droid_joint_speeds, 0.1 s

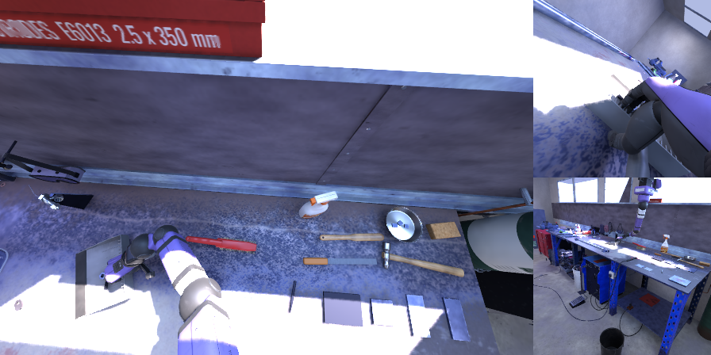R joints -52 26 48 -65 -29 -17, 119 539 913, -18 26 -95, -55 78 32, 42, tips 15 19 122, 21 76 123, 4 76 123, -13 76 120, -28 78 107. Torso joints 455. Base. Head 5 69. Camera 256 4 1712, 36 3 -93, 8 -100 0

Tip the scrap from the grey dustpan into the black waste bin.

[0.00, 0.00, 0.00, 0.00, 0.00, 0.00, 0.55, 0.000, 0.000, 0.000, 0.000, 0.000, 0.000, 0.000, 0.000, 0.000, 0.000, 0.000, 0.000, 0.000, 0.000, 0.000, 0.000, 0.000, 0.000, 0.00, 0.00, 0.00]
